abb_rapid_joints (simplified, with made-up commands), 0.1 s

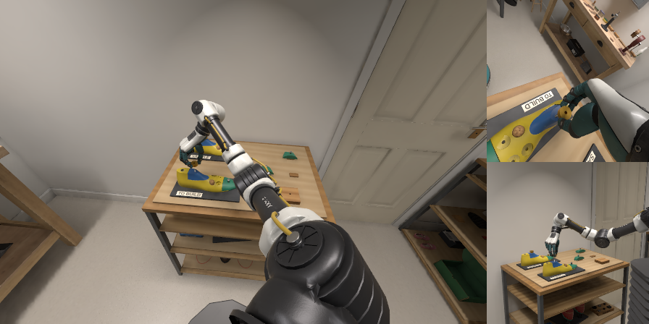R joints 48 39 70 67 -104 -60, 537 -434 950, -1 0 -100, 51 86 -1, 18, tips 16 27 124, 25 61 126, 6 61 125, -10 43 56, -22 42 51. Torso joints 324. Base. Head -56 38. Camera 67 -76 1435, 41 -65 -64, -82 -57 4
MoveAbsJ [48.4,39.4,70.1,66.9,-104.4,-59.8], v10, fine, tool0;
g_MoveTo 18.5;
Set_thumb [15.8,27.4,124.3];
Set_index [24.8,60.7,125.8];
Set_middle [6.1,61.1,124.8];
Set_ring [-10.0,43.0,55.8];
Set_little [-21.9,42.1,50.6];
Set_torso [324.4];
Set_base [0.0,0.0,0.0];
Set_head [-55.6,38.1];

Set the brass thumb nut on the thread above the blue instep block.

MoveAbsJ [47.8,39.2,69.9,66.9,-103.8,-60.3], v80, fine, tool0;
g_MoveTo 3.9;
Set_thumb [19.5,56.2,113.4];
Set_index [21.1,43.7,118.9];
Set_middle [5.7,49.9,119.7];
Set_ring [-10.1,43.3,55.7];
Set_little [-21.5,42.1,50.5];
